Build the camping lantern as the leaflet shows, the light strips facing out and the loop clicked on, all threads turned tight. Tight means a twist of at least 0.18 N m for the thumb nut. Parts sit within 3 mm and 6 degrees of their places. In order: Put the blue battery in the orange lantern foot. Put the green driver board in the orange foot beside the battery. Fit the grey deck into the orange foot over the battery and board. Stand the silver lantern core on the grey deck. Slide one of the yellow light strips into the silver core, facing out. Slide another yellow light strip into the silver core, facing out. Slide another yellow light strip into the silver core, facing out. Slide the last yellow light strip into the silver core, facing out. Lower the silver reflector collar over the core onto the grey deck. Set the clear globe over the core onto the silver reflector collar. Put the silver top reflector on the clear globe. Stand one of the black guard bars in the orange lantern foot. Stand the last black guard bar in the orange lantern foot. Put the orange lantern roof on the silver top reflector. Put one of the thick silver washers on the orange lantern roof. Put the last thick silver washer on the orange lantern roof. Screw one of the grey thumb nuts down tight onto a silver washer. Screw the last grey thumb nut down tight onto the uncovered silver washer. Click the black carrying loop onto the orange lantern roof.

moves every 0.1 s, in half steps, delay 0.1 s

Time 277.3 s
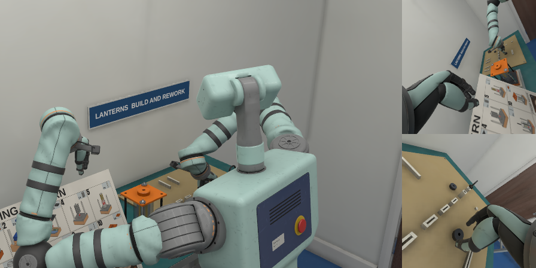C523 R519728666500600500568500573023t513515605i513564606m505536562e558643669 L436656565501599517495517402009t513471605i518450605m504450606e424680500

R501520498
R500514500
R500510500501500503500
R503506499
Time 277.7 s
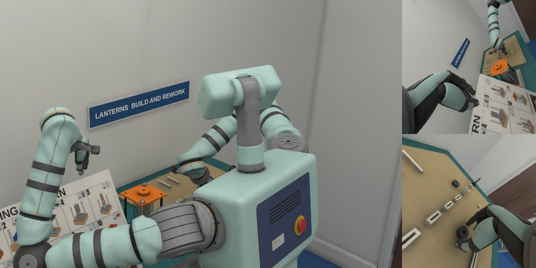C523 R518733666500600500568500573023t513515605i513564606m505536562e557645669 L436657565501599517495517402009t513471605i518450605m504450606e424680500

hold
hold
hold
Rt500506500i500493500
hold
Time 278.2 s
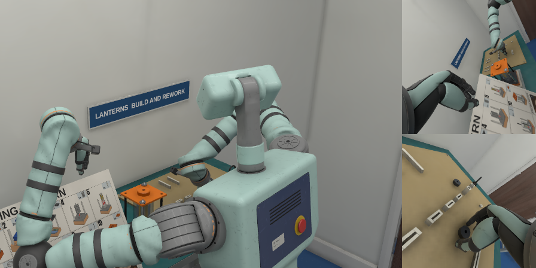C523 R518734666499600500568500573021t513516605i513563606m505536562e557646669 L436657565501599517495517402009t513471605i518450605m504450606e424680500

Ri500493500
Rt500505500i500493500
Rt500505500i500493500
Rt500502499i500496499
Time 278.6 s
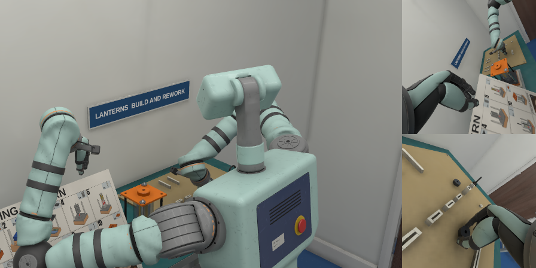C523 R519734666499600500568500573013t513521605i513556606m505536562e557646669 L436656565501599517495517402009t513471605i518450605m504450606e424680500

Rt500506498i501493497m500500498
Rt500509498i501491497m500500497
hold
Rt501510498m500500497
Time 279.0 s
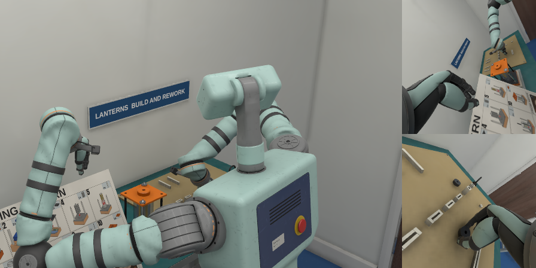C523 R518734666499600500568500573012t513521605i513555605m505537560e557646669 L436657565501599517495517402009t513471605i518450605m504450606e424680500

hold
Ri502491498m500500497
hold
R501494498
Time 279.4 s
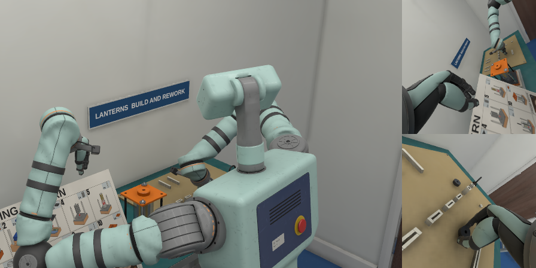C523 R519734666499600500568500573012t513521605i513555606m505537557e557646669 L436656565501599517495517402009t513471605i518450605m504450606e424680500

R501486498m500500498
R502474496
R499464493
R491452481m500500498
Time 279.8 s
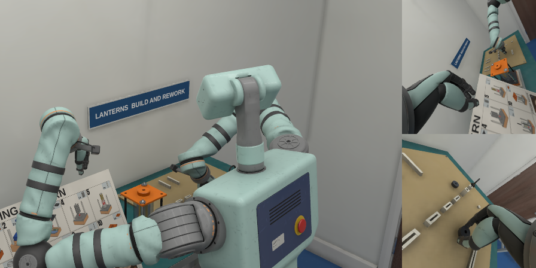C523 R518729665499600500568500573012t513521605i514555606m505537555e558643669 L436656565501599517495517402009t513471605i518450605m504450606e424680500

R479436463
R468426447500502500500
R462428436499504497500m500501499
R457434429
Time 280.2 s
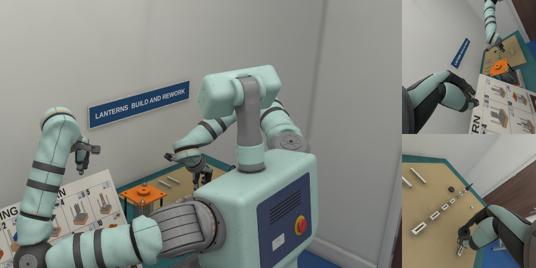C523 R512715655500600500569500573012t513521605i514555606m505537553e552635666 L436656565501599517495517402009t513471605i518450605m504450606e424680500

R452440425500502500500
R451446422500504500500
R449450421
R446452422498504499500
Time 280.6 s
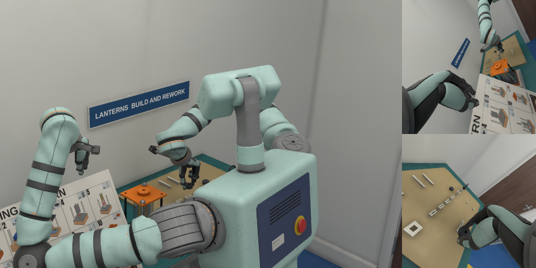C523 R500703638500600501570499571012t513521605i514555606m505538553e538629658 L436657565501599517495517402009t513471605i518450605m504450606e424680500

R445454422
R446458424499502502500
R449462428499504502500
R449464428e443496445
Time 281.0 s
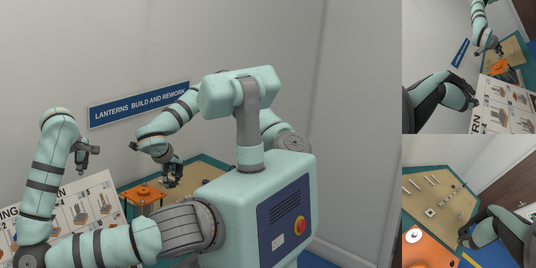C523 R488694621500600501572500569012t513521605i514555606m505538553e524625646 L436657565501599517495517402009t513471605i518450605m504450606e424680500

R443466425500502500500
R442474427499504502500
R445484430
R458498447
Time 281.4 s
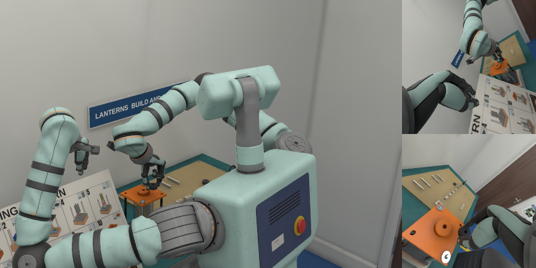C523 R476689606500600500574499567012t513521605i514555606m505538553e514624635 L436657565501599517495517402009t513471605i518450605m504450606e424680500

R476510470
R491516490
R500514500
R504508502
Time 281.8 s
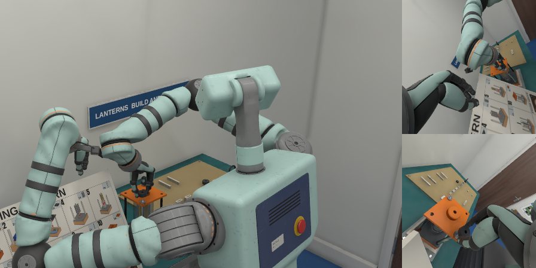C523 R471692600500600500574500567012t513521605i514555606m505538553e508626627 L436657565501599517495517402009t513471605i518450605m504450606e424680500

hold
hold
hold
hold
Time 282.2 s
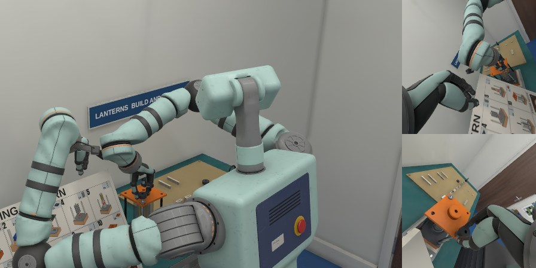C523 R471692600500600500574500568012t513521605i514555606m505538553e508627627 L436657565501598517495517402009t513471605i518450605m504450606e424680500

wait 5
R504498500
hold
R504498502
hold
hold
R504498502501502498500
R504500502
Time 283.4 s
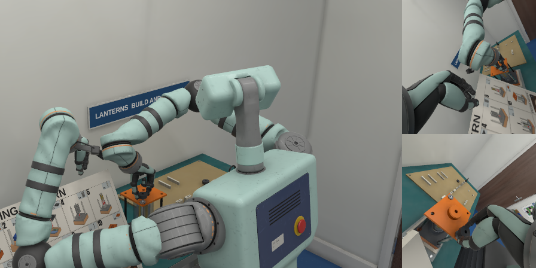C523 R471692600500600500574500567012t513521605i514555606m505538553e508627627 L436657565501598517495517402009t513471605i518450605m504450606e424680500

hold
R504500500
R504500500
hold
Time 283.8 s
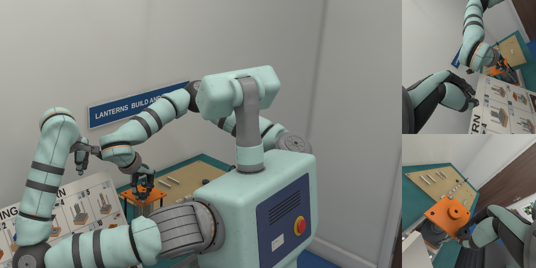C523 R471693601501600501574499567012t513521605i514555606m505538553e508627627 L436657565501598517495517402009t513471605i518450605m504450606e424680500

hold
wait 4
R502500501t502509498i500491497
R502502501500498500500
R504502502
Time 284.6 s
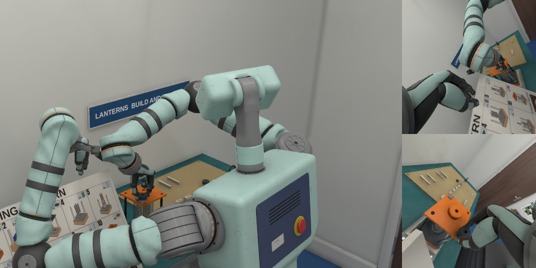C523 R471693601501600500574499567012t514521605i513555605m505538553e508628627 L436657565501598517495517402009t513471605i518450605m504450606e424680500

R504502500
hold
hold
R502498501
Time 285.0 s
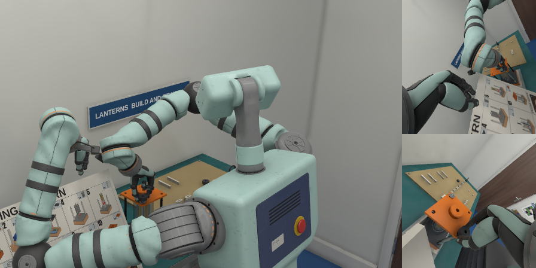C523 R471694601501600500574499568012t515521605i513555605m505538553e507628627 L436657565501598517495517402009t513471605i518450605m504450606e424680500

Rt499509498
R504498502500502500500
R504498502500510500500
R502498501500522500500
R503498499500544500500
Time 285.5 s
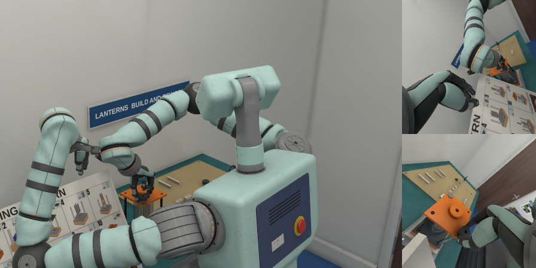C523 R471694601501600500579499561012t513522604i512555605m505538553e507629627 L436657565501598517495517402009t513471605i518450605m504450606e424680500

R504498500500564500500
R504498500500584500500e502556536
R504498500500600500500
R504498500500608500500
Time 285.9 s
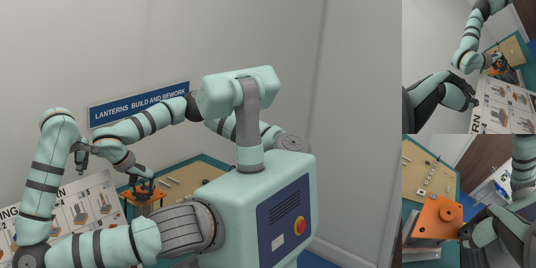C523 R471694600501600500600499504012t513521604i512555605m505538553e508640635 L436657565501598517495517402009t513471605i518450605m504450606e424680500

R504498500500610500500
R503498499500610500500
R503498499500610500500e544612550
R504498500500610500500
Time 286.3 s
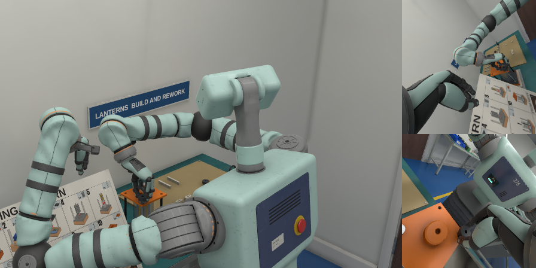C523 R471694600500600500577500436012t513521604i512555605m505538553e513656645 L436657565501598517495517402009t513471605i518450605m504450606e424680500

R504498502498610499500
R503498499498610499500e553596519
R503498499500610500500
R502498501500610500500e547574503
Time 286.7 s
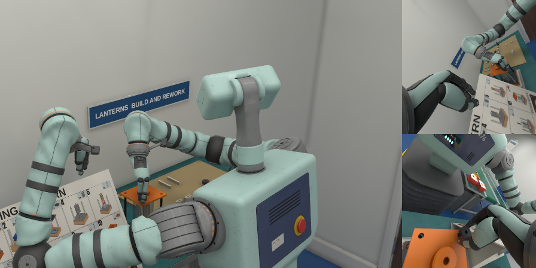C523 R471694600499600500492500400012t512522604i512555605m505538553e528684653 L436657565501598517495517402009t513471605i518450605m504450606e424680500

R502498501500608500500
R502498501500608500500
R502498501498604499500e519530495
R503498499497568501500
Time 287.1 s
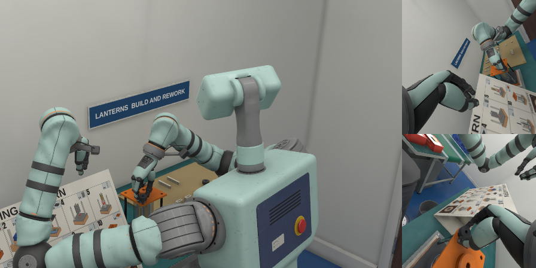C523 R471694600499600500428500430012t512522604i512555605m505538553e534692653 L436656565501598517495517402009t513471605i518450605m504450606e424680500

R503496499499526502500
R502498501500504500500
hold
hold
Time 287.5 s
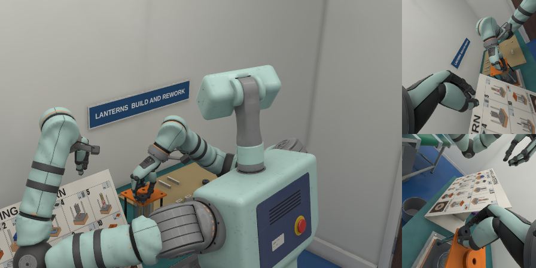C523 R471694600499600500415499447012t513522604i512555605m505538553e535694652 L436657565501598517495517402009t513471605i518450605m504450606e424680500

R503496499501492498500t501507498i501492498
R503496499501484498500t500502500i500497500
R502496501501470498500t500499500i500501500
R503496499500452500500t500499500i500501500
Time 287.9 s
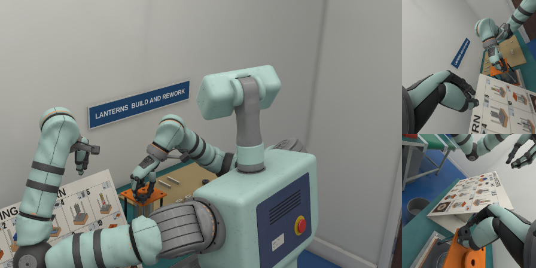C523 R471694600500600500423500436014t513521605i512556606m505538553e534693652 L436657565501599517495517402009t513471605i518450605m504450606e424680500

R504498500500424500500t499498500i500502500
R504498500500400500500t499498500i500502500
R503496499500390500500t499497500i500503500e460444498
R503496499500388500500t500498500m500500501
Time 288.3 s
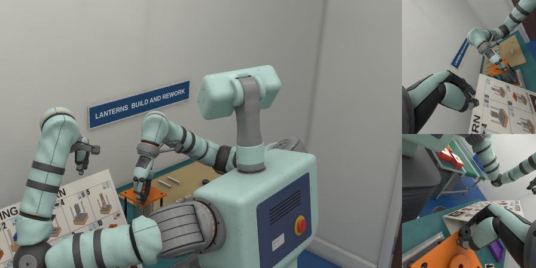C523 R471694600500600500482500402017t512519605i512559606m505538553e529685653 L436656565501599517495517402009t513471605i518450605m504450606e424680500

R503496499500388500500m500499505
R502496501499390502500m500500505
R503496499499390502500m500500505
R503496499499388502500m500500505
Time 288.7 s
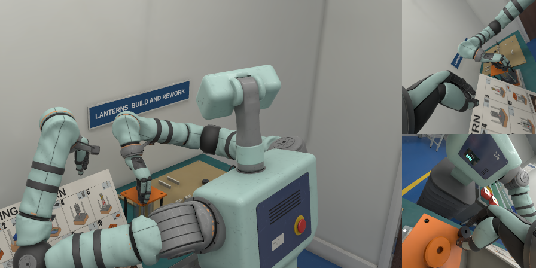C523 R471694600500600500562500422019t512518605i512561606m505537558e517664649 L436657565501599517495517402009t513471605i518450605m504450606e424680500

R503496499499388502500m500499503
R502496501502388501500m500500503
R504498502502388501500e468408434
R504498500499388502500
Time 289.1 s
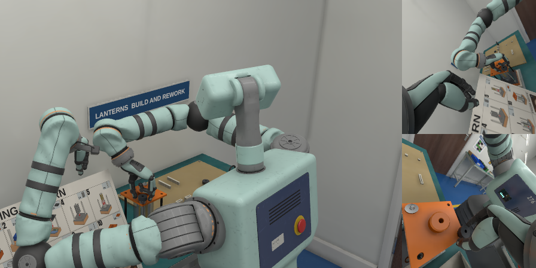C523 R471694601500600501600500495019t512518605i512561606m505537562e508641636 L436657565501599517495517402009t513471605i518450605m504450606e424680500

R504498500499386502500
R504496502500394500500
R504496502500436500500
R504498502500478500500
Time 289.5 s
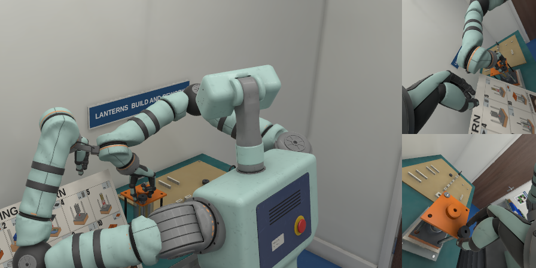C523 R471694601500600500580500560019t512518605i512561606m505537562e507630628 L436657565501598517495517402009t513471605i518450605m504450606e424680500

R502498501
hold
hold
hold
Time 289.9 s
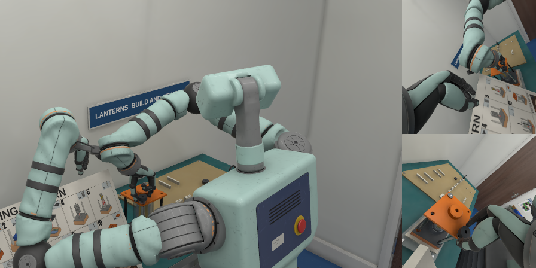C523 R471694601500600500578500563019t512518605i512561606m505537562e507629627 L436657565501599517495517402009t513471605i518450605m504450606e424680500

R504498500500508500500t500505500i500493500
R504498502500514500500
R502498501500510500500t500505500i500493500
R503498499500506500500t500501500i500497499
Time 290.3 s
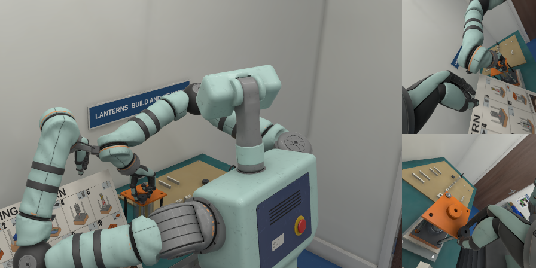C523 R471694601500600500582500558013t512521605i512556606m505537562e507629627 L436657565501598517495517402009t513471605i518450605m504450606e424680500

R504498500500510500500t501505499i501493498m500500499
R504498500500516500500t502508498i502489497m500500497
R503496499499530502500i502490498e497524512
R503496499499550502500t501509498m500500497
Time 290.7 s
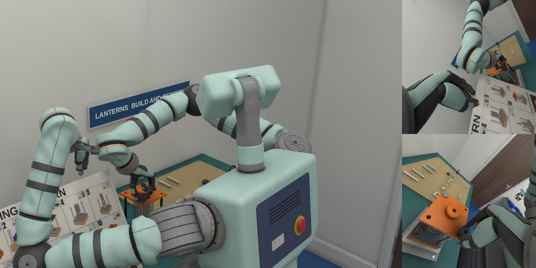C523 R471694600500600500589500546012t512521605i513555606m505537560e507632629 L436657565501598517495517402009t513471605i518450605m504450606e425680500

R504498502500576500500m500500497
R502498501500598500500
R503498499500606500500
R504498502500608500500t503509498m500500497e529600563
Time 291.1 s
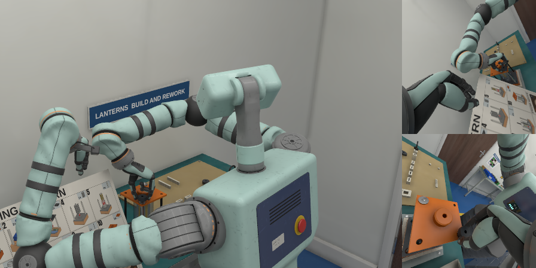C523 R471694600500600500598500479012t512522604i513555606m505537557e509645639 L436657565501598517495517402009t513471605i518450605m504450606e425680500

R504498502500608500500
R502498501500608500500
R503498499499610502500m500500498
R504498500499610502500e554602530
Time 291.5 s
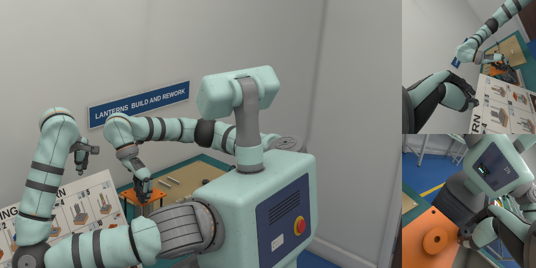C523 R471694600500600501550501414012t512522604i513555606m505537554e519668650 L436657565501598517495517402009t513471605i518450605m504450606e424680500

R504498502500610500500
R502498501500610500500
R502498501499608502500e547574503
R502498501499608502500
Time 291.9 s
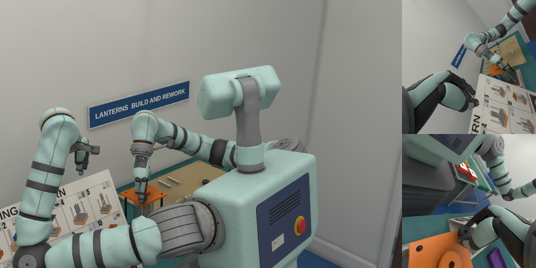C523 R471694600501600500470501405012t513522604i513555606m505537553e530687653 L436657565501598517495517402009t513471605i518450605m504450606e424680500

R502498501501608503500
R503498499501602503500e517528496
R503496499499562502500
R503496499499520502500
